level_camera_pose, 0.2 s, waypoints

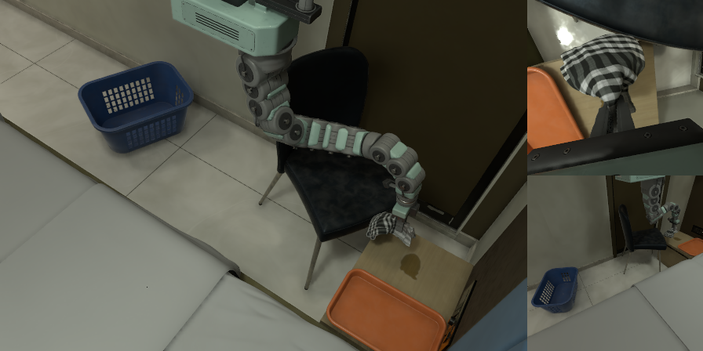R 566 1393 902, 14 99 -10, 56 0 83, 8. Base. Camera 1937, 4 78 63, 100 -5 0
R641848476514599490556500583008 B500500500

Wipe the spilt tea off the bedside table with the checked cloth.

R641848476514599490556500583004 B500499500
